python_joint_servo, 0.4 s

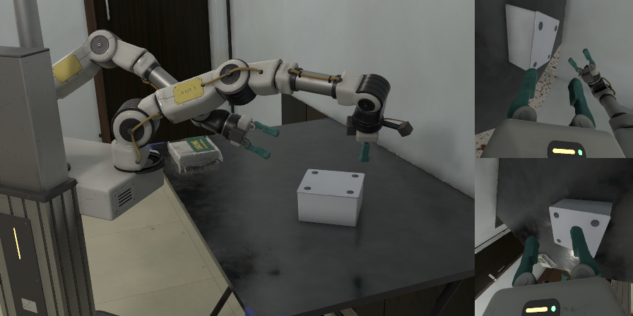R joints 66 63 -45 42 -109 -99 -22, 248 -700 192, 54 19 -82, -78 -26 -57, 50. L joints -50 50 34 83 9 -16 -125, 227 -464 176, 14 -92 -37, 6 -37 93, 50. Torso joints 551. Camera -1036 -1005 673, 83 42 -36, 43 -90 -4
right.servo_j([1.144, 1.098, -0.780, 0.731, -1.900, -1.723, -0.376])
right.gripper.move(0.050)
left.servo_j([-0.877, 0.881, 0.585, 1.451, 0.151, -0.272, -2.176])
left.gripper.move(0.050)
torso.move(0.551)

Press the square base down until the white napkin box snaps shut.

right.servo_j([1.145, 1.099, -0.780, 0.730, -1.900, -1.723, -0.375])
left.servo_j([-0.875, 0.876, 0.587, 1.460, 0.151, -0.275, -2.174])
